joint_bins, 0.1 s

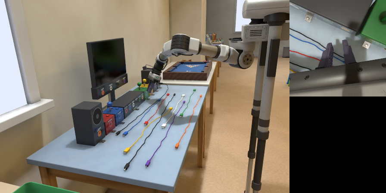R joints -38 108 107 106 -77 -74 -108, 800 -49 92, 36 24 -90, 59 -81 2, 23. Torso joints 592. Base. Camera 301 1341 500, 34 -89 -29, -94 -34 -6

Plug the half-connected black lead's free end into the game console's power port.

120 130 129 128 127 130 128 53 127 128 128 128
